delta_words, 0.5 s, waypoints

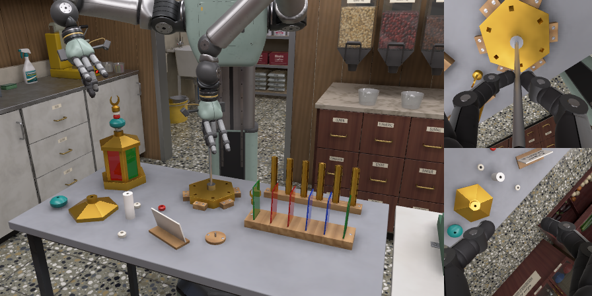R -383 244 1139, 33 90 -29, 44 -42 -80, 51, tips 0 -36 145, 23 101 131, 0 33 146, -23 101 131. L -50 447 1221, -2 100 1, -38 -2 92, 3, tips 0 11 145, 23 -102 130, 0 -10 147, -23 -101 130. Base. Camera 1489, -1 36 93, 100 2 0

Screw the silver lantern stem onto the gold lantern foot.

R right 0 open 1t500500500i500502499m500500500r500502499 L down 2 away 1 cw 31 close 3t500483492i500512510m500526485r500513510 B500500500
